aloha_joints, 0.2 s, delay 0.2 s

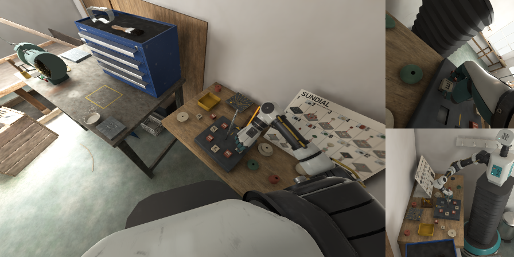R joints -2 51 105 95 -103 -101, 295 -333 64, 5 14 -99, -48 87 10, 16, tips 14 24 124, 15 65 125, 6 45 63, -10 43 56, -22 42 51. Torso joints 437. Base. Camera 61 -23 679, 55 -14 -82, -25 -97 0
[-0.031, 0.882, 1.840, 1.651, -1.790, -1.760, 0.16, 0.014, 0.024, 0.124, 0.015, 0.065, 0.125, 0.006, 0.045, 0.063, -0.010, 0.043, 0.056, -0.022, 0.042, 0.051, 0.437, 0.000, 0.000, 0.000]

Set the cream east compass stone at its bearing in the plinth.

[-0.025, 0.879, 1.834, 1.648, -1.795, -1.761, 0.01, 0.016, 0.046, 0.118, 0.018, 0.045, 0.119, 0.006, 0.045, 0.063, -0.010, 0.042, 0.056, -0.021, 0.041, 0.052, 0.437, 0.000, 0.000, 0.000]
